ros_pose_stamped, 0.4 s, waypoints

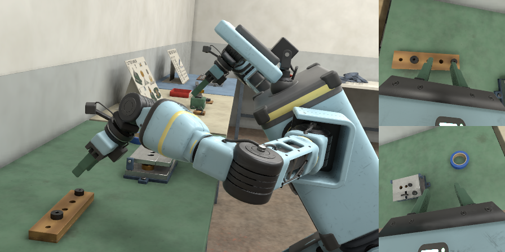R 433 -217 243, 64 1 -77, 1 -100 -1, 60. L 623 388 117, 63 -8 -77, -13 -99 -1, 43. Base. Camera 264 1355 473, 11 -97 -22, -99 -14 9
right_pose: {position: {x: 0.4335, y: -0.2174, z: 0.2431}, orientation: {x: -0.940, y: -0.003, z: -0.340, w: 0.005}}
right_gripper: {position: 0.0599}
left_pose: {position: {x: 0.6235, y: 0.3875, z: 0.1175}, orientation: {x: 0.939, y: -0.062, z: 0.339, w: 0.019}}
left_gripper: {position: 0.0429}
base: {forward: 0.0000, left: 0.0000, turn_left: 0.000}

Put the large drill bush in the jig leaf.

right_pose: {position: {x: 0.4333, y: -0.2174, z: 0.2432}, orientation: {x: -0.940, y: -0.003, z: -0.340, w: 0.005}}
left_pose: {position: {x: 0.6420, y: 0.4713, z: 0.0793}, orientation: {x: 0.940, y: -0.001, z: 0.342, w: -0.002}}
base: {forward: 0.0000, left: 0.0002, turn_left: 0.000}
